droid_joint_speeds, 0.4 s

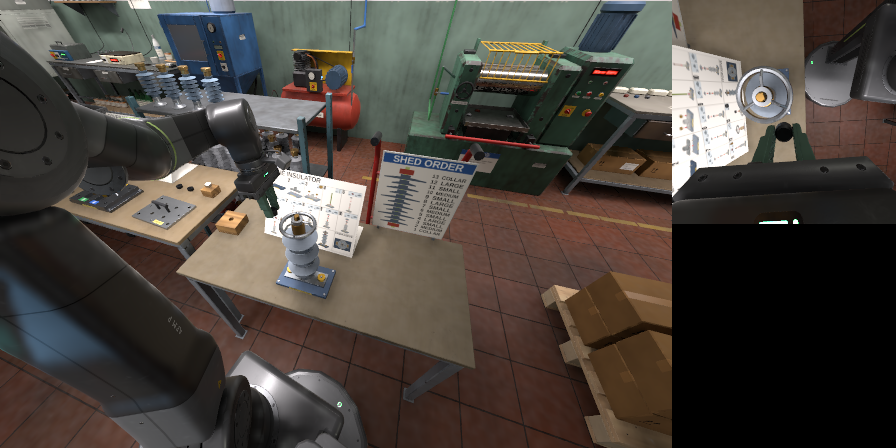R joints 54 18 86 -7 79 -64, 226 -390 372, -13 -3 -99, -20 98 0, 24. Torso joints 459. Base. Head -62 45. Camera -132 -73 763, 33 -63 -71, -89 -46 0

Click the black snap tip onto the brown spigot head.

[0.27, 0.12, -0.10, -0.02, -0.04, -0.21, 1.00, 0.000, 0.000, 0.000, 0.000, 0.00, 0.00]
